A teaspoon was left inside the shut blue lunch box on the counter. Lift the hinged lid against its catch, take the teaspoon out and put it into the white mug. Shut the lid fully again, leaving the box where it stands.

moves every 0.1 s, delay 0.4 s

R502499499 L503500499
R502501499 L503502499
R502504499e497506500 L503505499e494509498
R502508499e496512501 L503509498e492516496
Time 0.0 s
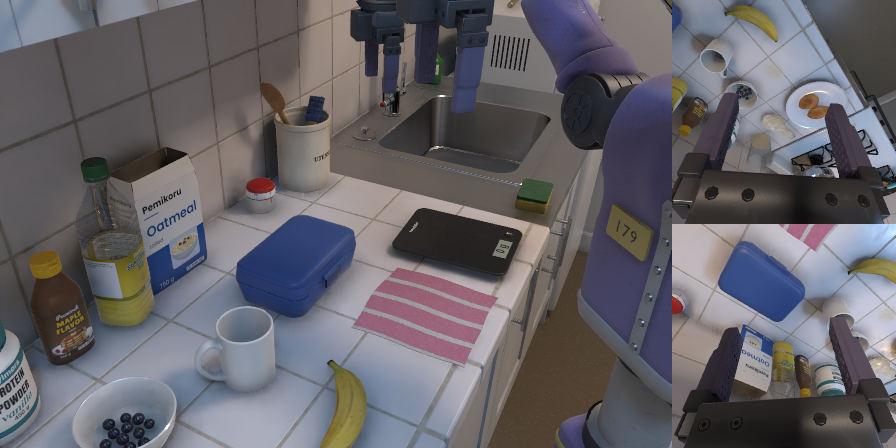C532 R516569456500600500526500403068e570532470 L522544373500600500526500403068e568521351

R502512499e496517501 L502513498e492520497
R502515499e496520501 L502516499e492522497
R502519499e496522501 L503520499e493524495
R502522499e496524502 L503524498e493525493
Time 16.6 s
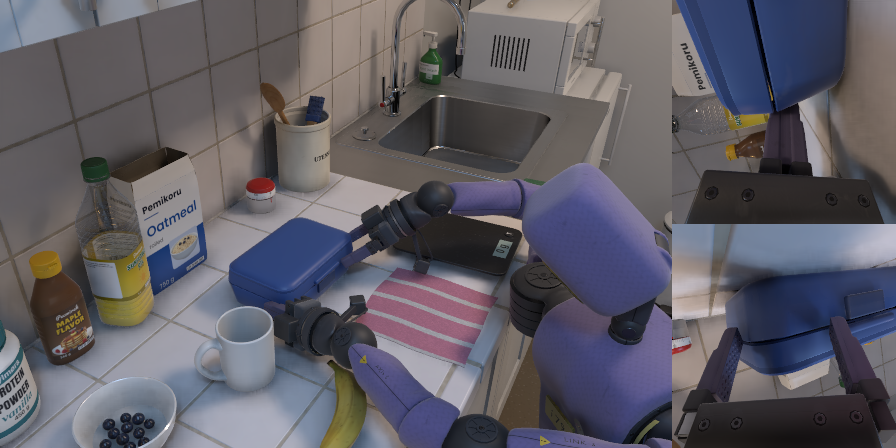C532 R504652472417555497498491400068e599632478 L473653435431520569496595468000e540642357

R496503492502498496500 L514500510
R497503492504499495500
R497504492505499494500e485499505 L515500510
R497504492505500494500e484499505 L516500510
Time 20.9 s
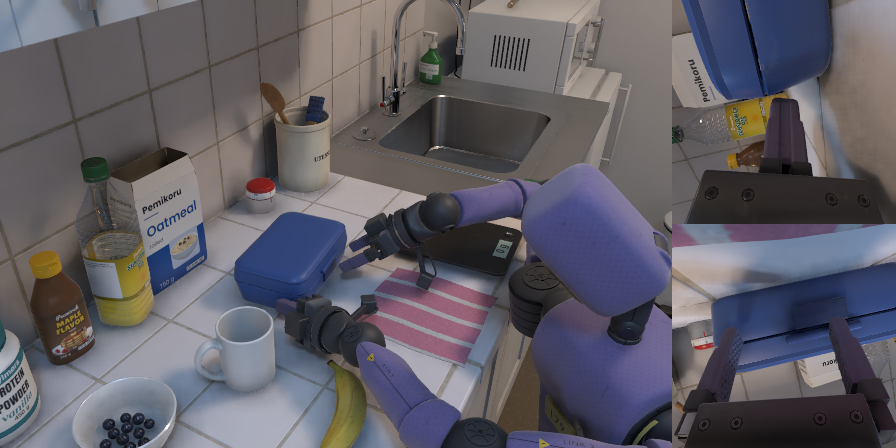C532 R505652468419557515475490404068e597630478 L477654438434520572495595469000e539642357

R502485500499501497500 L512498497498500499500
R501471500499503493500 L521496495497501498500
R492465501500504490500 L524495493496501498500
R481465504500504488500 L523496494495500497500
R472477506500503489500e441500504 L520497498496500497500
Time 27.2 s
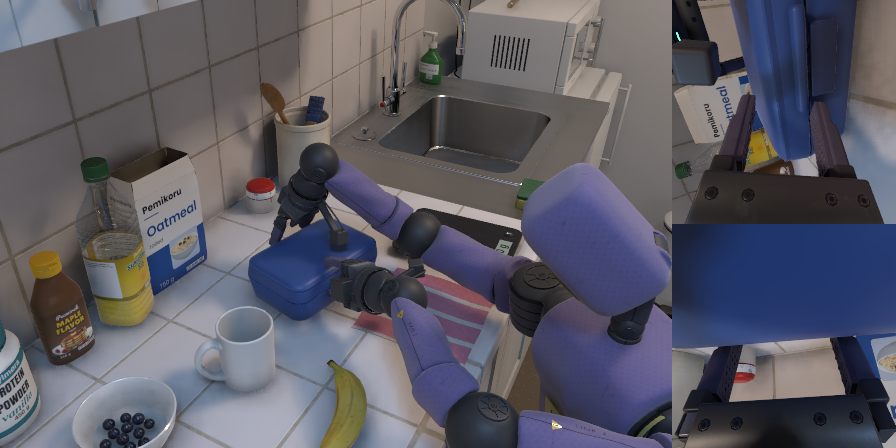C532 R479648481469591527434500425068e538640467 L497646447446535576506592462042e540632357

R507500490501496500500 L495501503506498495500
L495501504505499498500
R501499499500500500500 L502500499500500501500
R501499499 L502500500499501502500
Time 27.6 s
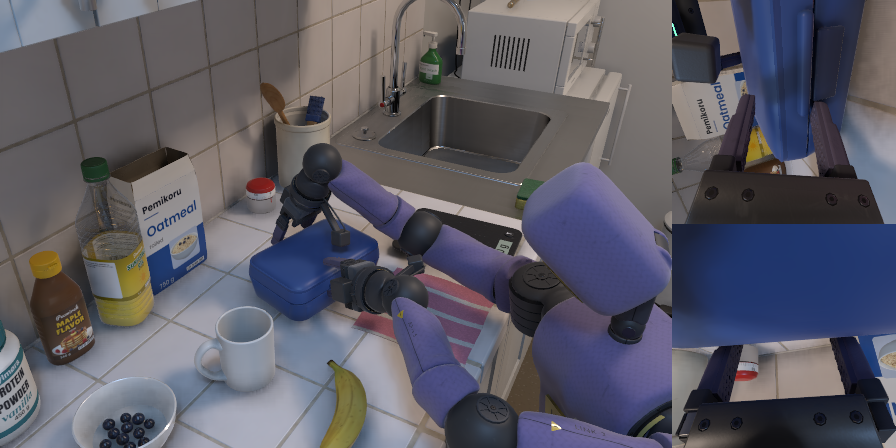C532 R480648480468590528433500426067e539640468 L497646446446536576513593465043e540633357

hold
hold
L502499500
hold
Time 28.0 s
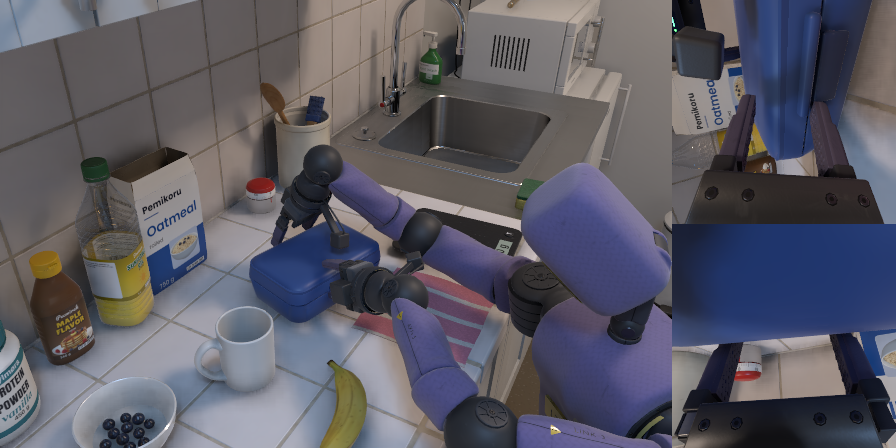C532 R480648480468590529431499428068e539640468 L497646445446538575518592466042e540633356

hold
R502498498e502494502
Re505491504
Re505491504
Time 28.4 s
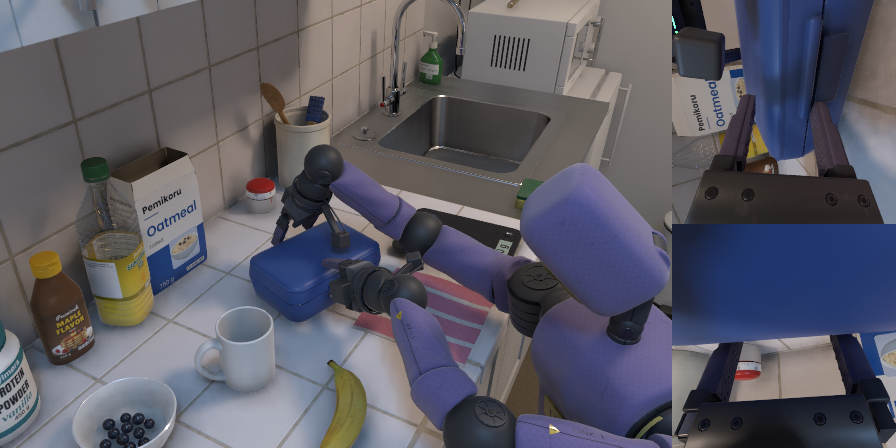C532 R480648480468590529432499427068e539640469 L497646446446537576517593466042e540633356

Re506491504
Re505490503 Le499501503
Re506489502
Re504491501
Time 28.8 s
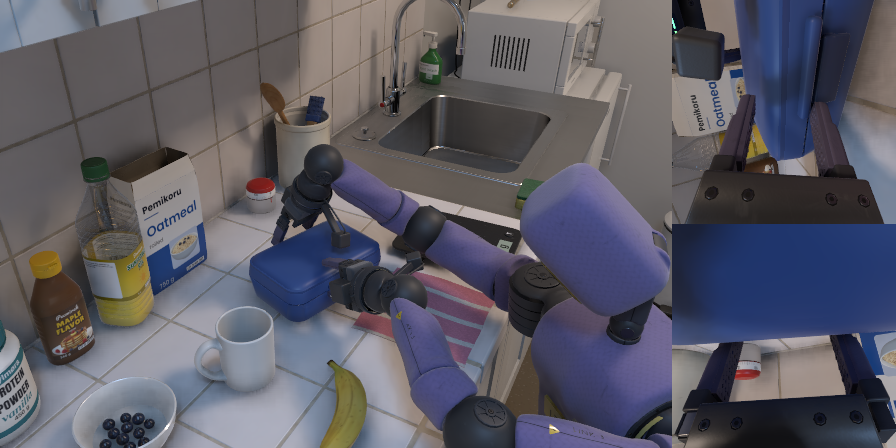C532 R480648480468590530432499427068e541638470 L497646446446537576517593467042e540633356

Re504492502
Re503492501 Le499501503
Re504491500
Re502491499
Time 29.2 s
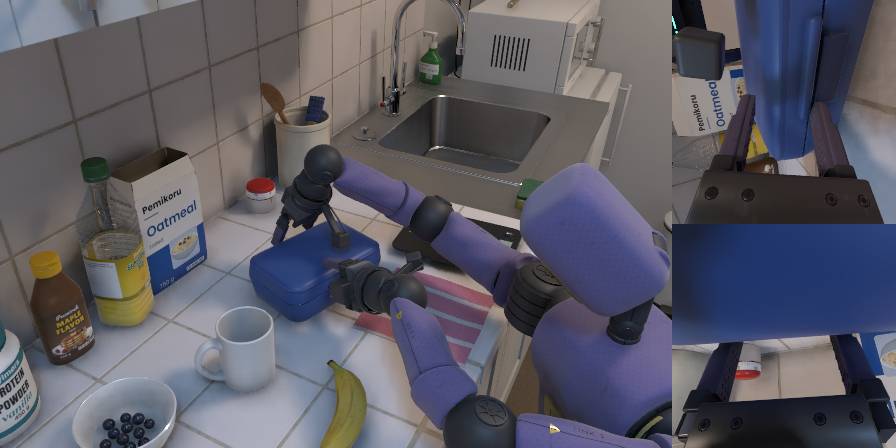C532 R480648480468590530432500427068e544634471 L497646446446537576517593467043e540633356

Re502491499
Re502490499
Re503490499
Re504489499
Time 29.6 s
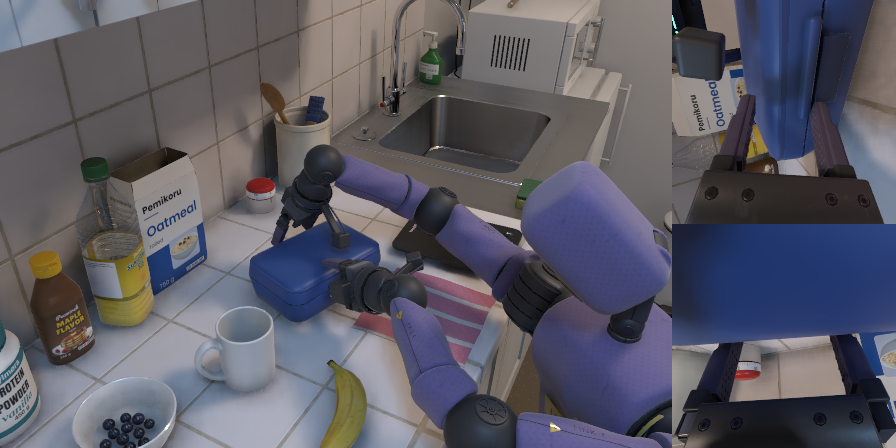C532 R480648480468590529432499427068e546631472 L497646446446537576517593467042e540633356

Re503488498
Re503489498
Re503487497
R503498499e503487497
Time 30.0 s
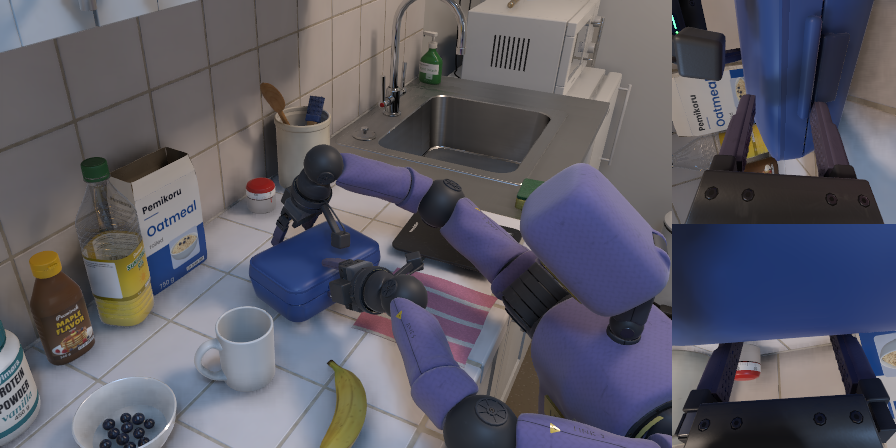C532 R480648480468590529432499427068e547627472 L497646446446537576517593467042e540633356

Re501492497
hold
hold
hold
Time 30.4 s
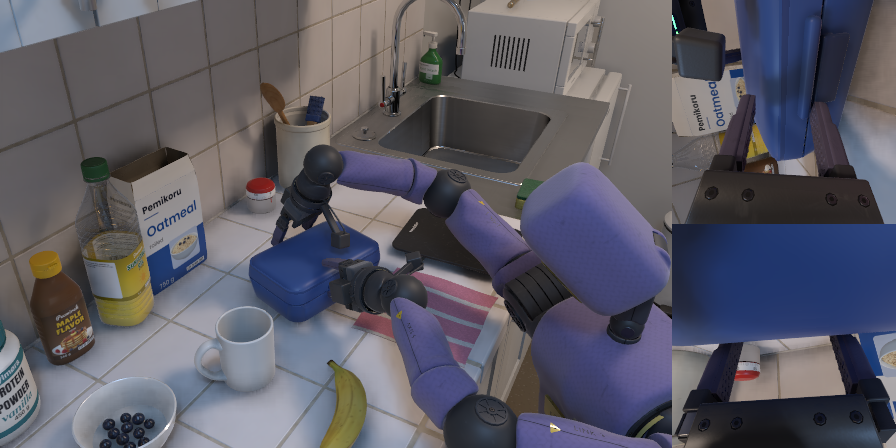C532 R480648480468590529432499427068e549622472 L497646446446537576517593467042e540633356

R501498500499500499500 L502499499
R499498500497502497500 L503499498
R495499496496505495500e481493485 L502499497499502502500
R492500489494506493500e474494478 L501499495498504503500
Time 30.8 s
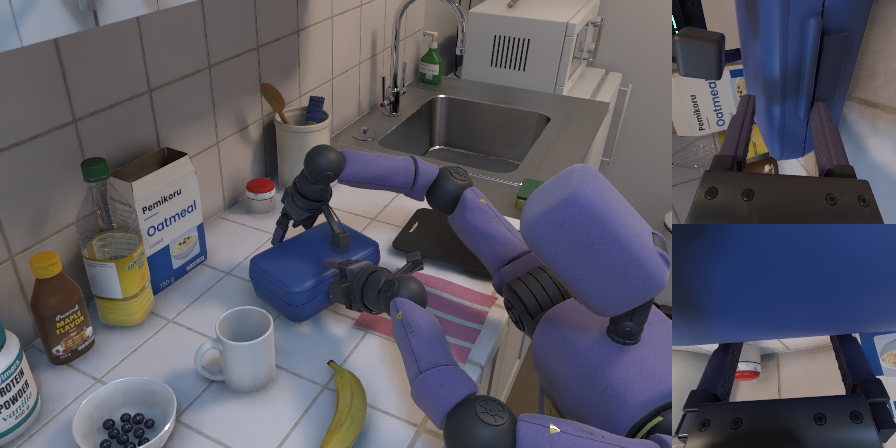C532 R480648480468590529432499427068e550620472 L497646446446537576517593467042e540633356

R489501484494504493500e471495473 L500499495497505504500
R486500482495501495500e470499471 L500499496497506504500
R488499483497500498500e476504477 L500499498498504503500
R492500486 L501500500498501502500
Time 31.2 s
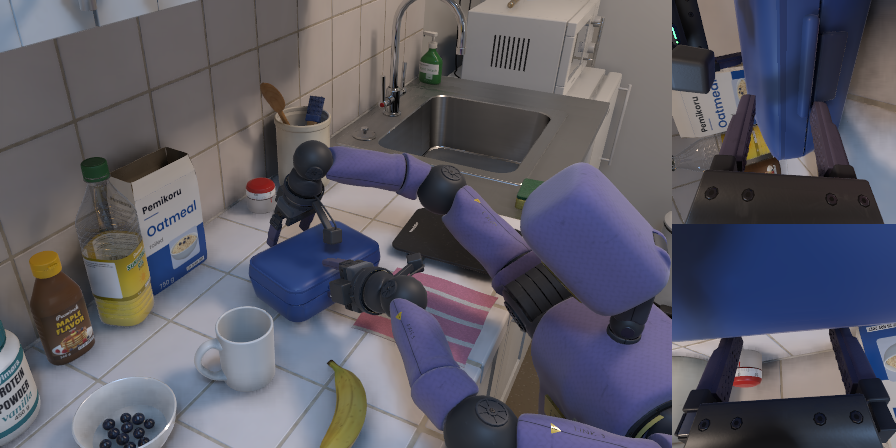C532 R478648479475593525428500430068e546618469 L497646445447537576514593465042e540633356

R497500491500500500500
R501500494 L502500500
R504500496 L501500500
R505499497 L501500501
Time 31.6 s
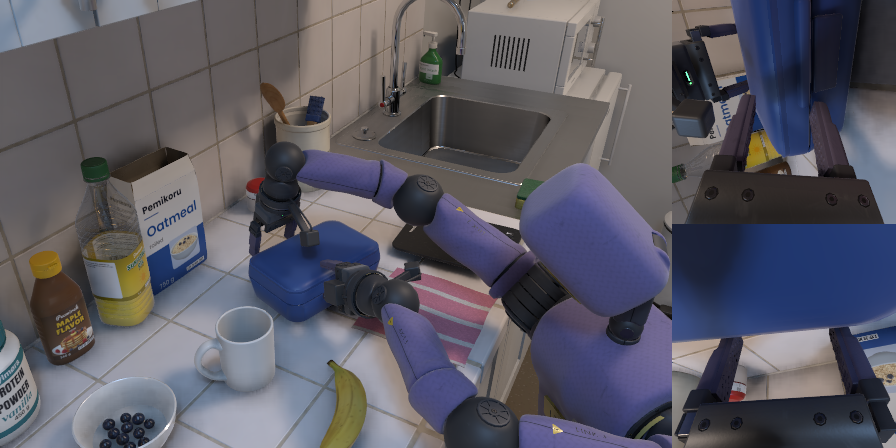C532 R471648472482596520427500432068e535617458 L496646444450537578507592461042e540631354

L501500501
R504500497 L501500501
R505500496 L501501502501500500500
L500501502502500499500
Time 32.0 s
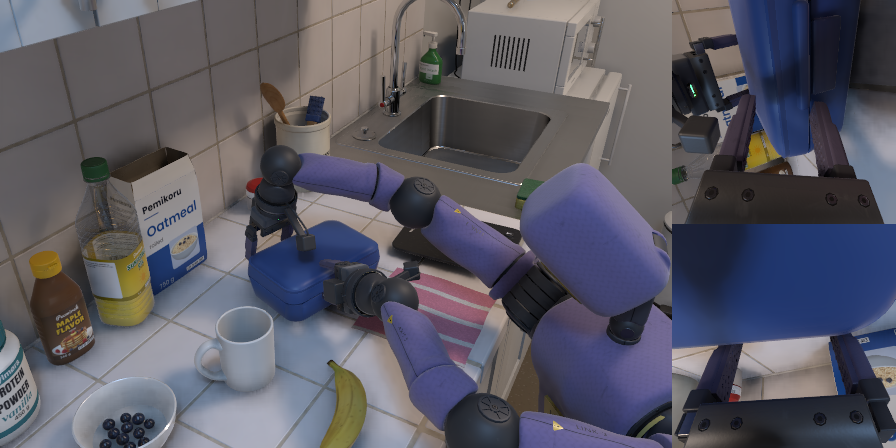C532 R470649470482596520427500432068e534617457 L495646445450538578507591460042e540631355

R506500495 L499501503503499498500
R506500494 L499501503503499498500
L499502504502500499500
R506500494
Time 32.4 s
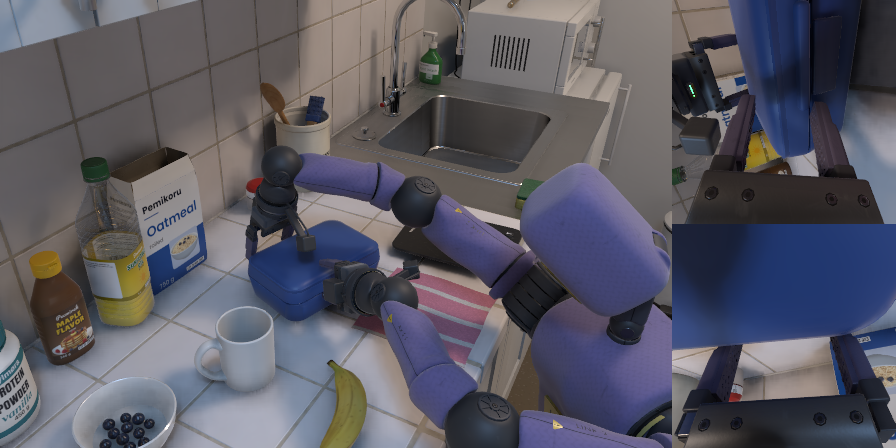C532 R471649470482596520426500433068e534617457 L495646445450538578508591460042e540631356

L499501504
hold
L499501504502500501500
L498500504505498497500
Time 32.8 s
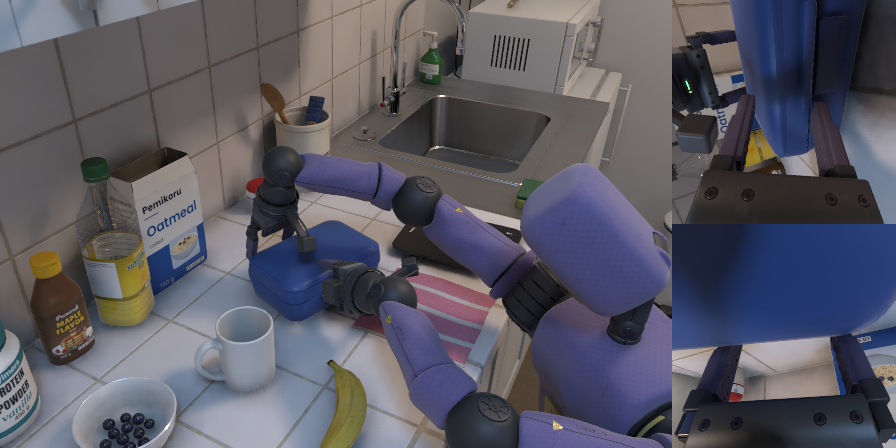C532 R471649470482596520426500433068e535617458 L495646445450539577512592462043e540631356

L498500503508497493500
L497500503510499492500
L497500502510500492500
L497500502510501493500
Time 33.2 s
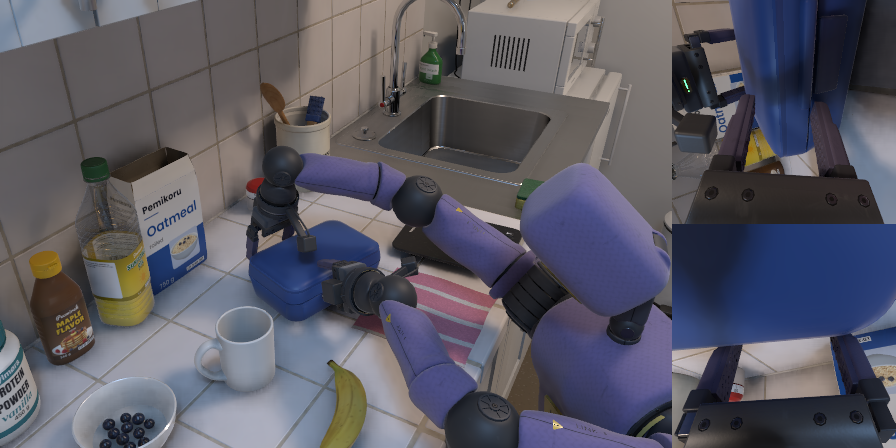C532 R471649470482596520426500433068e535617458 L495646445450539577514592462043e540631356

L497500502510501493500
L497500502510501493500
L497499502511501493500
L497500502511500493500
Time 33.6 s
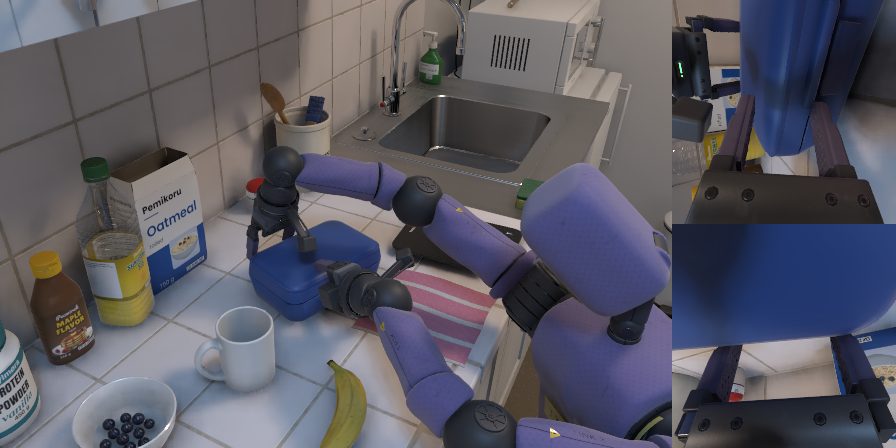C532 R471649470482596521426500433068e535617458 L494646444454538580528592473043e539634355

L497500503510500492500
L497500503511500492500
L497501503511499493500
L498501503507499496500
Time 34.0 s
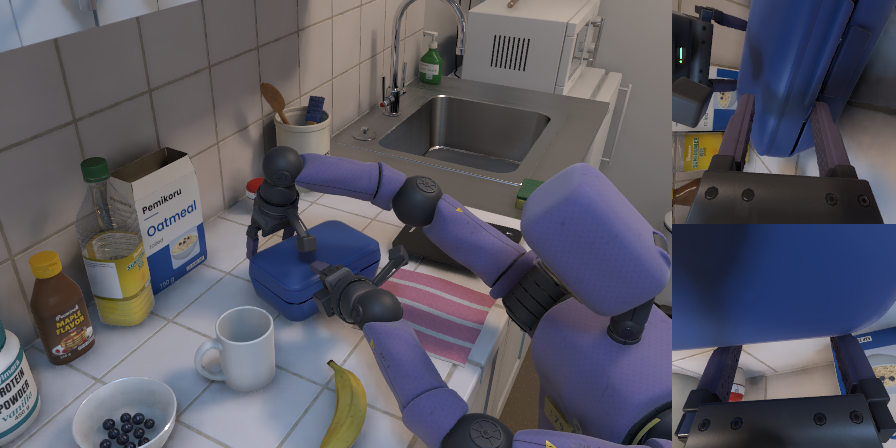C532 R471649470482596520426500433068e535617458 L494646444460533585540590483043e539637354

hold
hold
R505500495 L499501503503499500500
R503500496499498499500 L500500502505499499500
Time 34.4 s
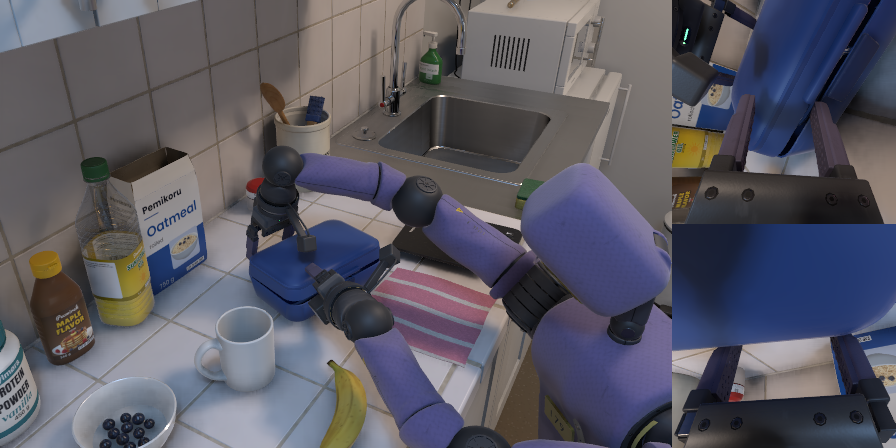C532 R471649470482596520426500433068e535617458 L493645443464528589552585494043e539641353

R500500494500496500500 L501500501504498499500
R497499492500493501500 L501500501503498499500
R495499488501489501500 L501500501502496500497e500497502
R493499486502487501500 L501500500501495501508
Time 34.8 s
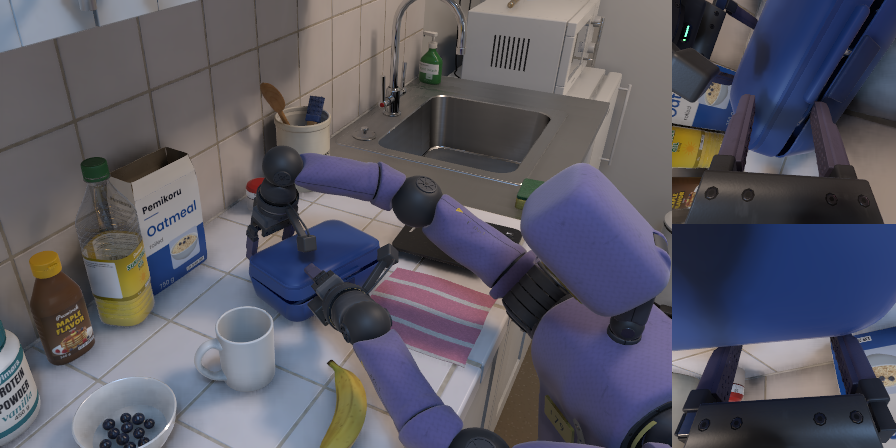C532 R471649470482596520426500433068e535617458 L493645443465527590554584495043e539642353

R494499485501487502500 L502500500501496501500
R495499486501489502500 L503499500501496500500
R497498492501494501500 L504499499500498500490
R498495498 L506499497499500502508
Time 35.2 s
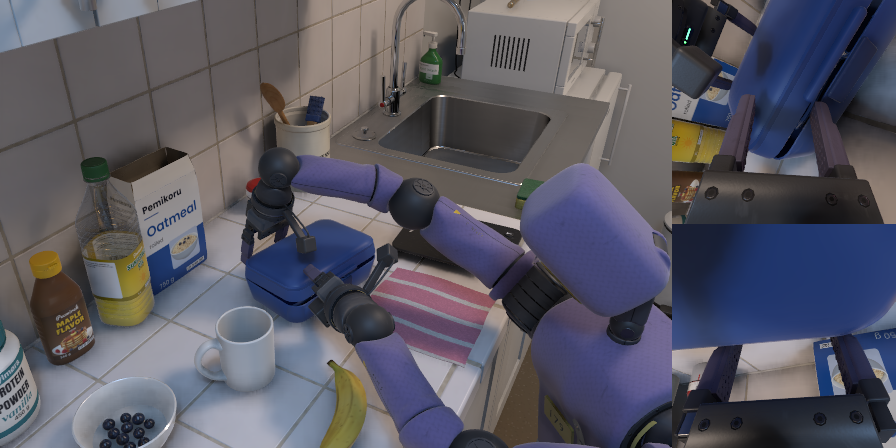C532 R468649467478596519435500424068e533617456 L492645443461525589555584500042e539642352

R500484501501500502500 L511498491496500504500
R502475501503499504500 L515496484493501505490e499491483
R507474499505496504500 L515491474491502508500e500485475
R511479497507494502500 L514488466489502511481e502483469
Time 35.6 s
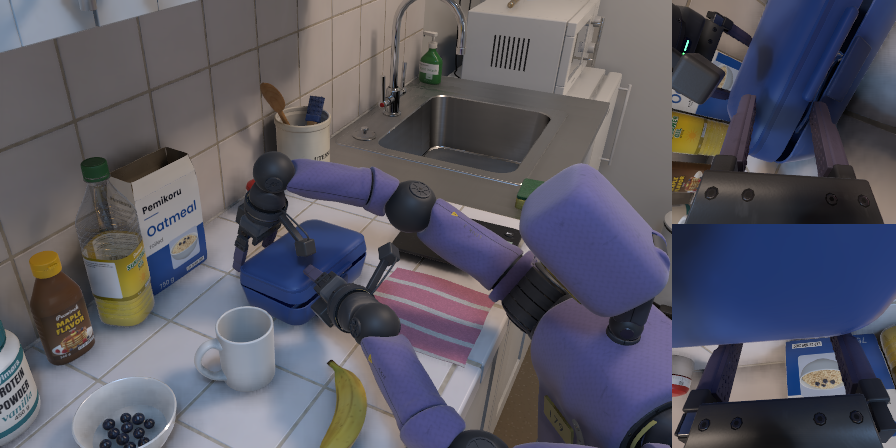C532 R464648464474595517445500416068e532617454 L492645442458524587553585502040e538641351

R513486496508490500500 L514488461488502512500e505482465
R515492495509487498500 L513489457487502511495
R516494494510486497500 L514491452487503508500
R517495493510485497500 L516492448489504506496
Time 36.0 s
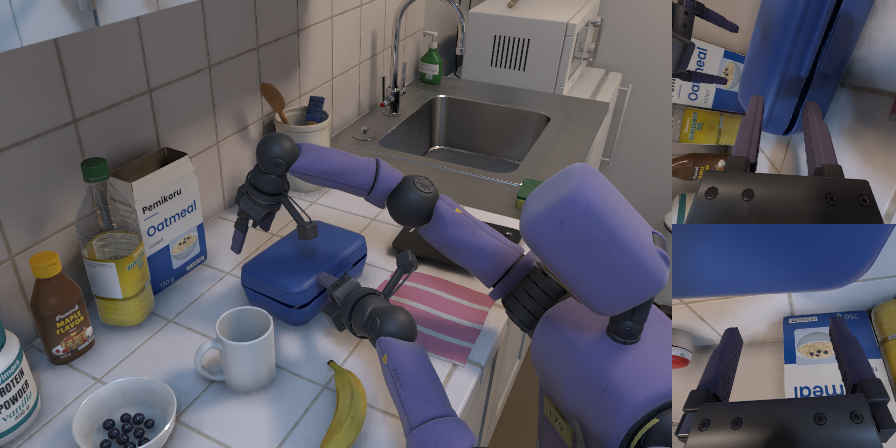C532 R464638464469593521449503414068e532614452 L497642433456529585543590491023e538637343

R517496493510485497500 L516493446489504505500
R517496493509486497500e504505508 L516494446489504505500e525491460
R516496493509486496500 L516494446489504505500
R516497494510486496500 L516494447489504505490
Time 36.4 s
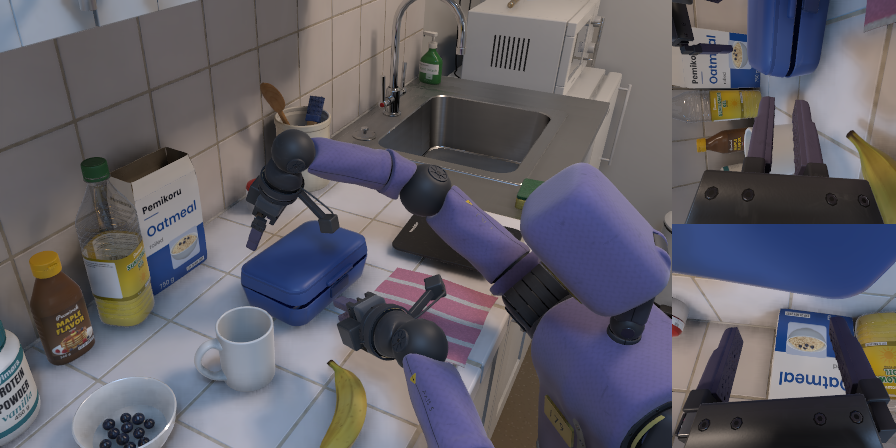C532 R470634462467590528467517407068e537612457 L502638413454537580528592473010e542630325

R516497494510486497500 L515494449490504504500
R517498493509486497500 L514495454491503504500
R518498492509486497500 L510496468493502503500
R519499491510485497500 L506498481496502501500
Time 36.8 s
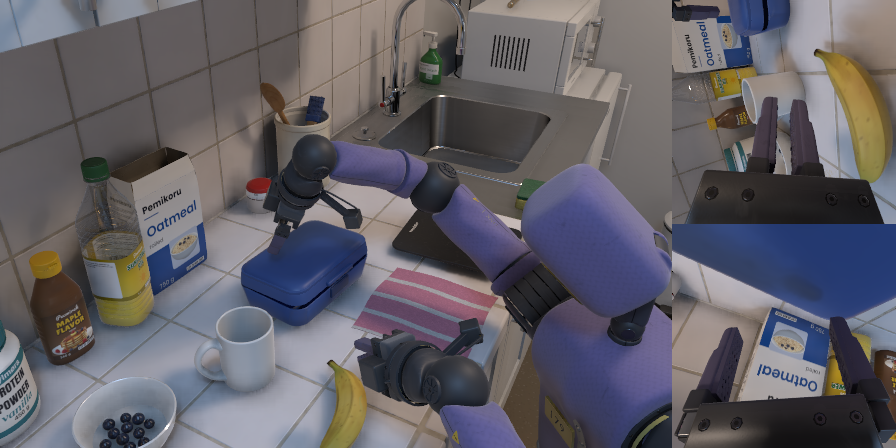C532 R477633459465587534490532406068e541613462 L508635389455546576519589457003e553626306

R520500492510485497500 L503499491498501500500
R520501492509486497500
R520502491509486496500
R520503491510486496500
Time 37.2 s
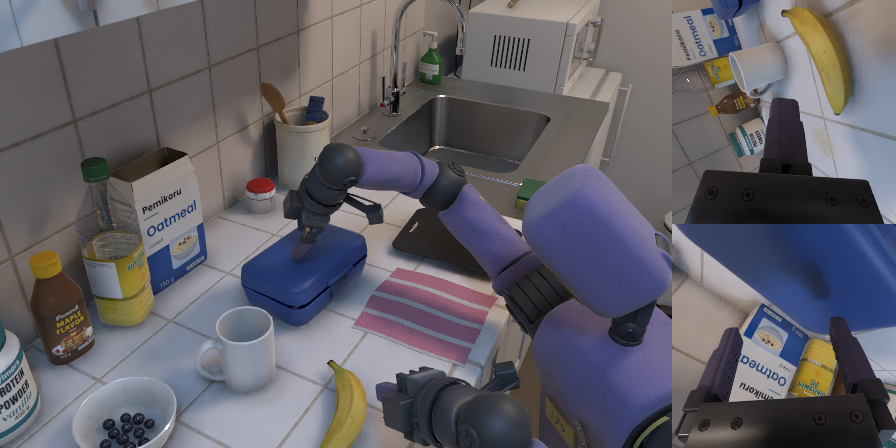C532 R484632455461583538512546412068e545615466 L512633372455552572512584447000e564628295

R517504492510486497500
R515507494509486497497
R514517498509486496500
R512525501509487496496
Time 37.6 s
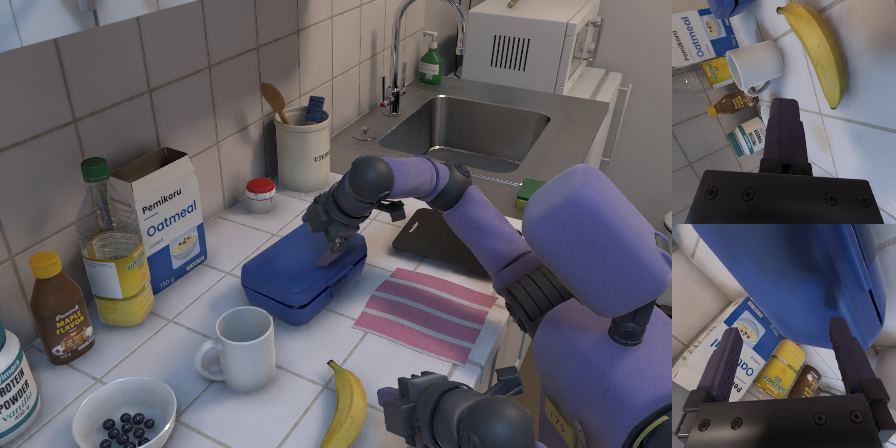C532 R492633452455579541533558425068e548617469 L513633371455553572512583446000e565628295

R508524503507489497500
R504518503505493498500
R502509502503497499500
R502502500
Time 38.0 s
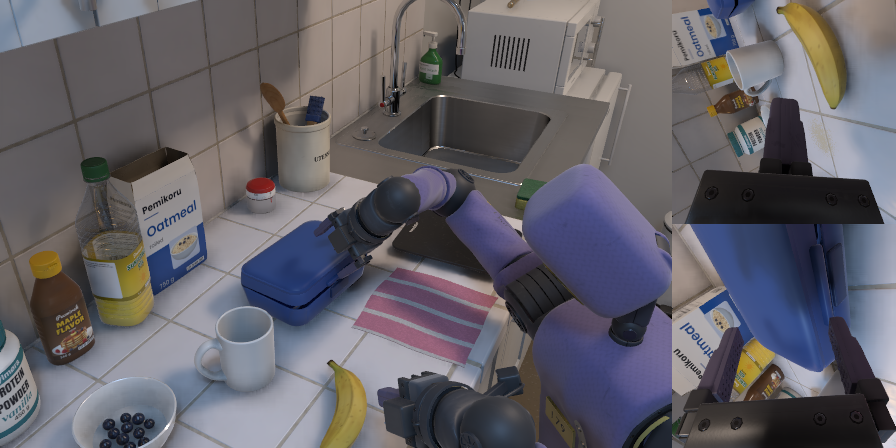C532 R498639450450575543551565444064e551622473 L513633371455553572512583446000e565628295

hold
hold
R497501506500502500504
R493502512500504500500
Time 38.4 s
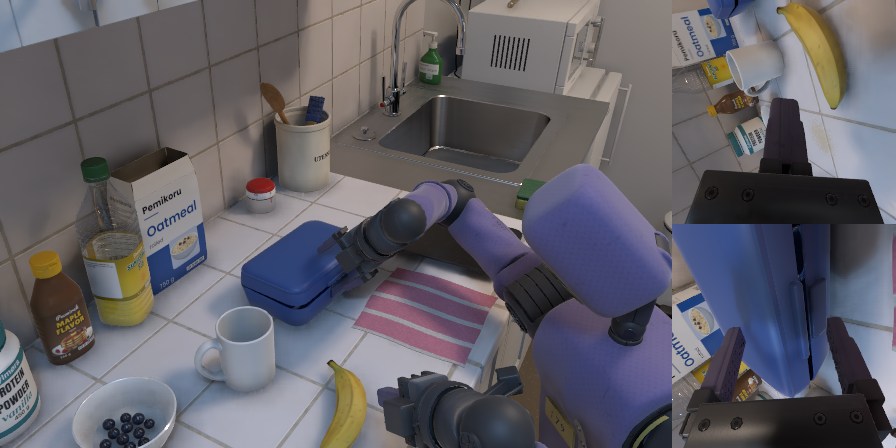C532 R499646451448574543557567453064e553628476 L513633371455553572512583446000e565628295

R493501514500501500500
R495499514500497500500
R496498514500495501500
R496496512500494501497
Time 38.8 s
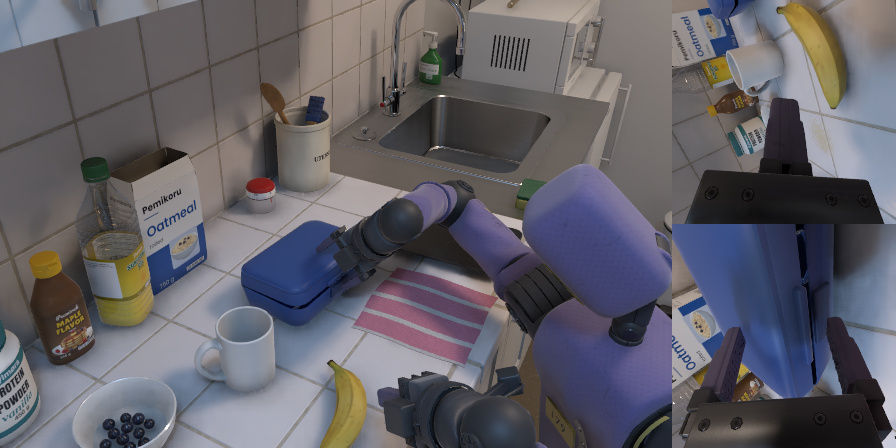C532 R498646453449574544556567452064e553629476 L513633371455553572512583446000e565628295

R496491505
R496485499
R496478498e490487494
R495471501
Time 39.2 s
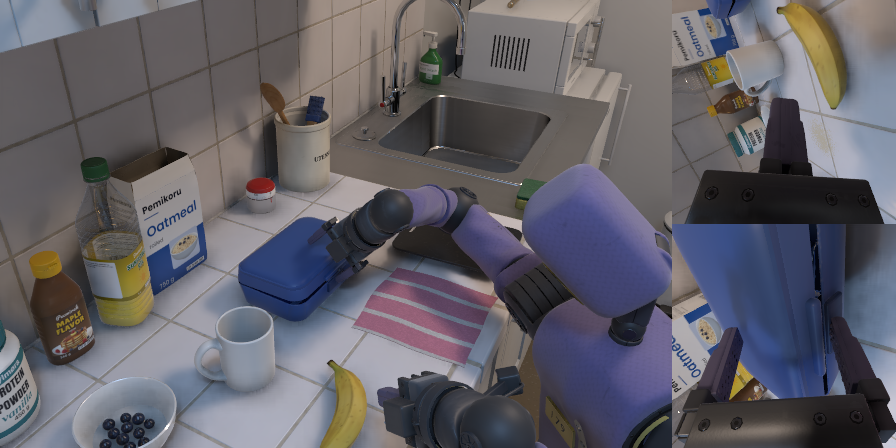C532 R495646460447574541558567454068e555633477 L513633371455553572512583446000e565628295

R492468504
R489466507
R485467509
R482468510501500502490
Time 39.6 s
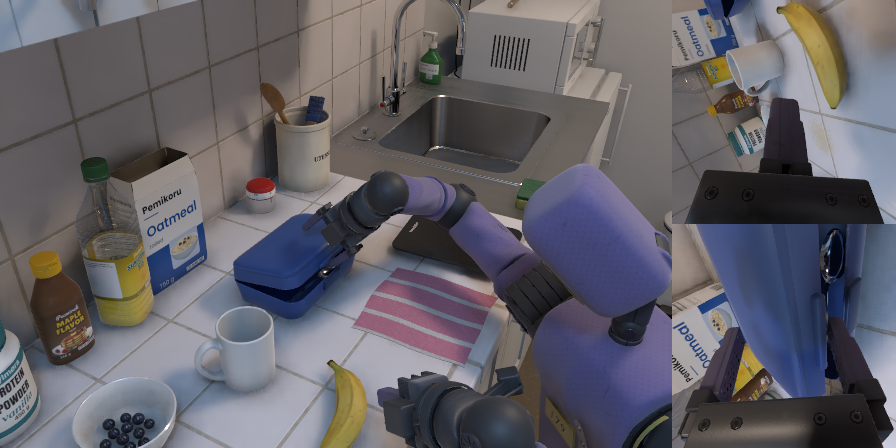C532 R493638460446574540560567456065e554631477 L513633371455553572512583446000e565628295

R479472512
R476476514502500502486
R473481515502500503500
R471486516
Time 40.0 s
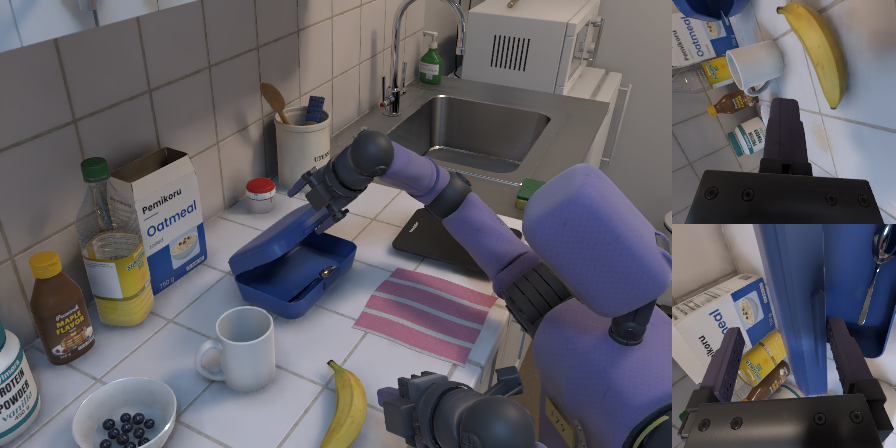C532 R486624464446574540560567456065e549623472 L513633371455553572512583446000e565628295

R472490517502500502500
R473494516
R477497513501501502500
R483498510501501502500
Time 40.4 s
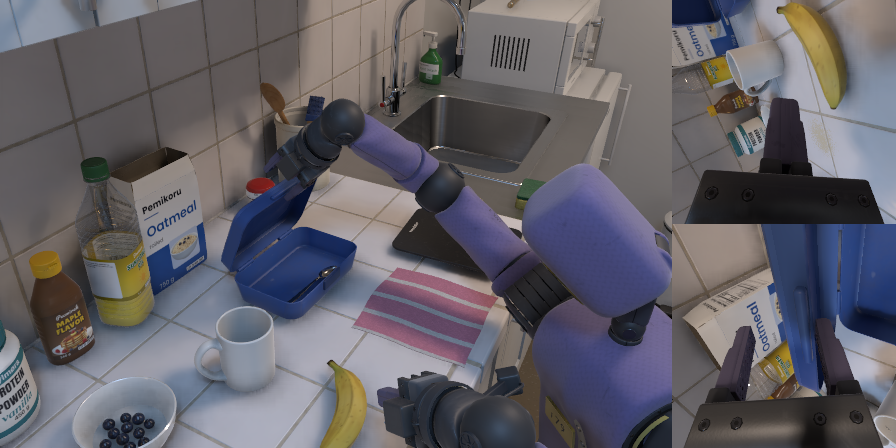C532 R475615471445572541558569457047e544616466 L513633371455553572512583446000e565628295

R492499506
hold
R502499500501500501500
hold
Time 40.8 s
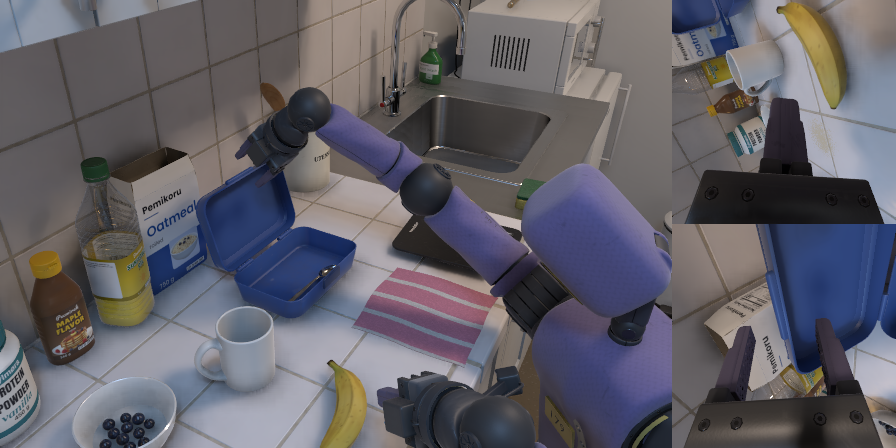C532 R463613478444571542557570457047e537611456 L512633371455553572512583446000e565628295

hold
hold
hold
hold
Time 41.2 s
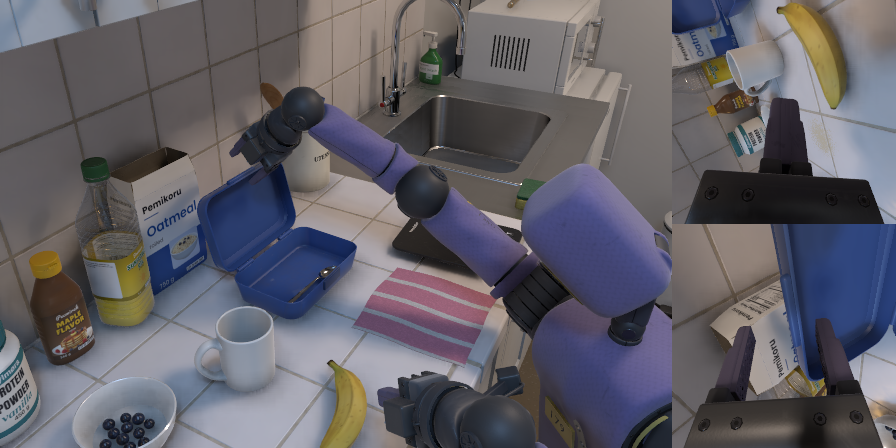C532 R461613479443571542557571458047e535610453 L513633371455553572512583446000e565628295

hold
hold
R511490493
R519484487500500499493
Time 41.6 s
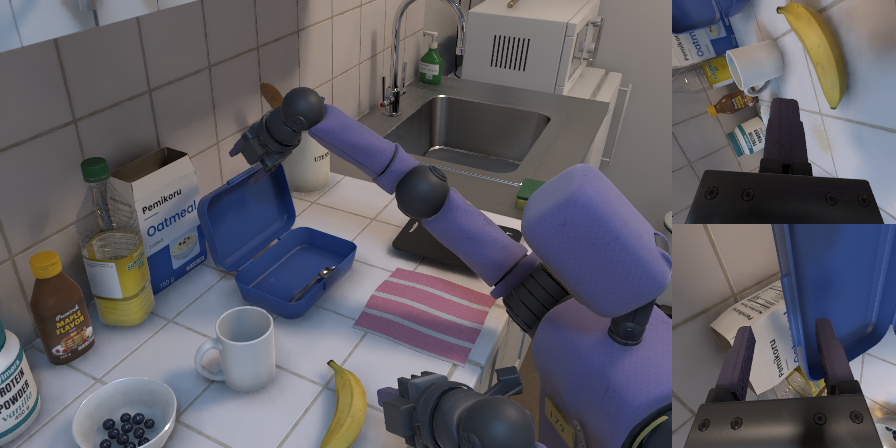C532 R461613479443570543556571458047e535610453 L513633371455553572512583446000e565628295

R523493482498501495500e507494503
R524508478497502491484e505498504
R524522475496502487500
R523531474494502483492
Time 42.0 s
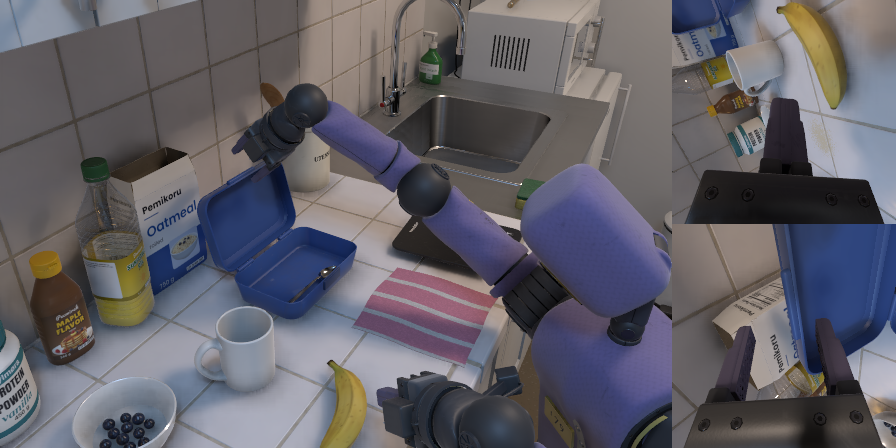C532 R464610477443570543557571458047e536610453 L512633371455553572512583446000e565628295

R522534475494502482500
R522535476494502482497
R519533479494503482500
R515531482494503482500e492502492
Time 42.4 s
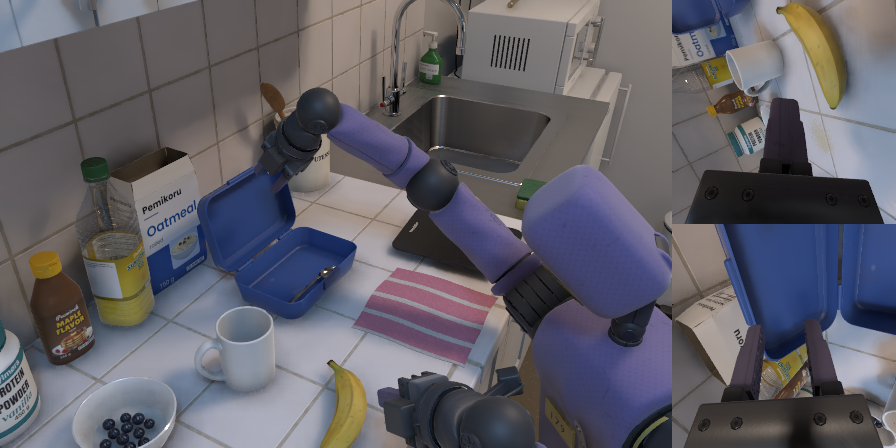C532 R473615467456580540565559453025e539609457 L513633371455553572512583446000e565628295

R511530484494502483500e492499490
R509528487494503483500e489502487
R507527489494503483500
R506524489494502485500
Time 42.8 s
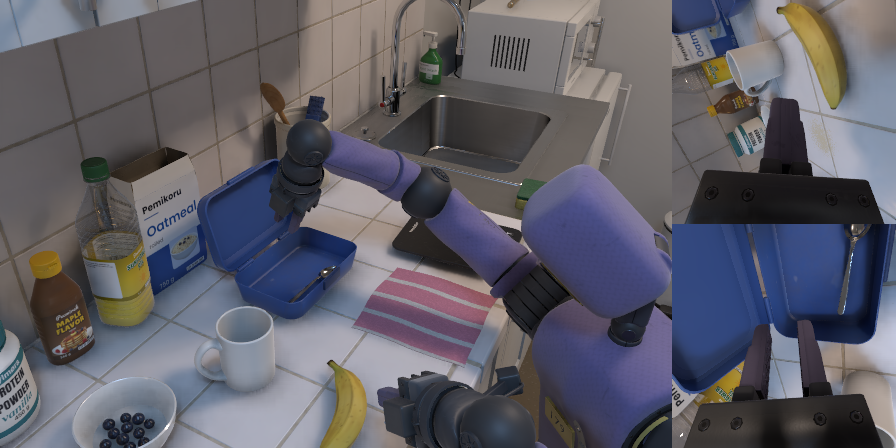C532 R480630458480592533576536446020e537613458 L513633371455553572512583446000e565628295

R505518492496501489500
R504511495497501493500
R504505497
hold
